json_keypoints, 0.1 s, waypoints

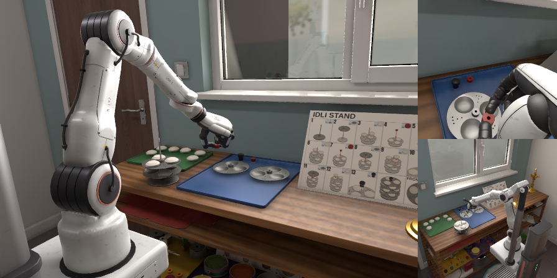R 731 80 940, 29 26 -92, 70 -71 1, 6, tips 25 47 154, 25 84 157, 9 64 89, -14 61 80, -31 60 73. Base. Camera -337 -601 1312, 80 54 -25, 54 -84 -6
{"arm": {"points": [696.7, 48.6, 1050.1, 722.1, 89.3, 939.4, 740.0, 71.0, 939.7], "thumb": [24.9, 46.6, 154.2], "index": [25.4, 83.6, 156.5], "middle": [8.9, 63.7, 89.1], "ring": [-14.3, 61.0, 79.6], "little": [-31.5, 59.7, 72.6]}, "base": [0.0, 0.0, 0.000]}

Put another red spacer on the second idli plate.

{"arm": {"points": [646.6, 96.9, 1073.8, 671.6, 136.8, 963.0, 686.0, 122.9, 963.0], "thumb": [25.6, 54.3, 151.4], "index": [26.6, 75.9, 152.7], "middle": [8.9, 63.6, 89.1], "ring": [-14.4, 61.0, 79.4], "little": [-30.5, 58.7, 73.3]}}
